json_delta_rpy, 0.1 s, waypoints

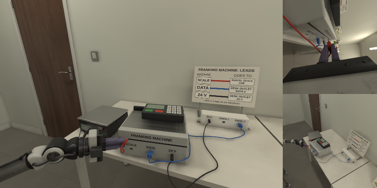R 651 -202 123, 62 -78 -11, 6 -10 99, 11. Base. Camera 272 -438 455, 89 35 -30, 36 -93 -2

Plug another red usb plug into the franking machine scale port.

{"arm": {"position": {"x": 0.3, "y": -12.4, "z": -3.3}, "rotation": {"roll": -6.1, "pitch": -3.1, "yaw": 1.4}, "grip": 0.00}, "base": {"forward": 1.0, "left": 0.0, "turn_left": 0.0}}
